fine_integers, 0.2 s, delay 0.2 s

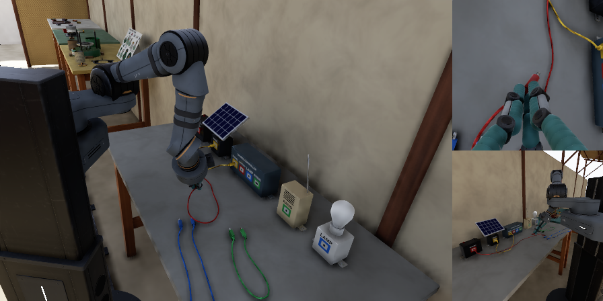R 207 -348 76, 58 -2 -82, 82 -7 57, 8. Base. Camera -638 -494 690, 87 6 -48, 10 -99 7
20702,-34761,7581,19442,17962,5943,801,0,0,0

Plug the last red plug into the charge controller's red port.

25989,-37574,7747,21593,14665,4553,30,17,8,0
